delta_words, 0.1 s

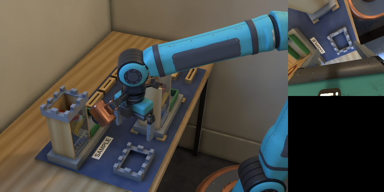R -29 704 773, 0 100 1, 81 1 -59, 110. Camera 842, 0 60 80, 100 0 0

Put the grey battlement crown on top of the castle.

R down 33 near 26 tipnear 1 ccw 10
